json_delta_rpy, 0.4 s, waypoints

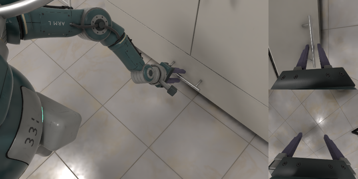R 299 -287 277, 11 11 -99, 2 -99 -11, 80. L 448 323 64, 58 35 -74, -53 -53 -66, 30. Camera 356 -140 889, -9 45 -89, 99 -2 -11

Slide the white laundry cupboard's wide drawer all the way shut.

{"right": {"position": {"x": 0.4, "y": 0.1, "z": -0.1}}, "left": {"position": {"x": -6.8, "y": -6.3, "z": 5.9}, "rotation": {"roll": -0.6, "pitch": 0.0, "yaw": 0.0}}}
